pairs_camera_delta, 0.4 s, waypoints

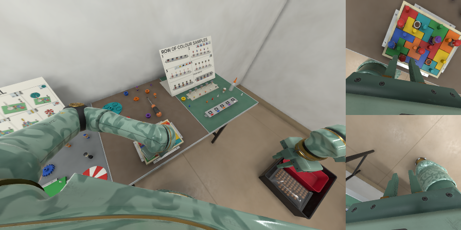R 447 195 485, 0 60 80, -2 80 -60, 26. L -80 154 517, -20 42 88, 72 -55 43, 28. Base. Camera 584, 0 -60 -80

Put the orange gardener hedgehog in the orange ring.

L: position x=+0 y=-3 z=-4 rotation rx=+0.0 ry=-0.1 rz=-0.1 | base forward=+0 left=+0 turn_left=+0.0
